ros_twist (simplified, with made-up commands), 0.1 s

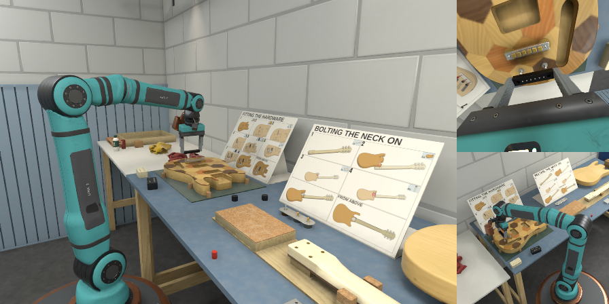R 549 150 106, 3 13 -99, -98 18 0, 80. Camera -194 -1032 405, 62 76 -22, 77 -63 0

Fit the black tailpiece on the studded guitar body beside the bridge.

twist: {linear: {x: 0.000, y: 0.001, z: -0.006}, angular: {x: 0.00, y: 0.00, z: 0.00}}
gripper: {position: 0.070}
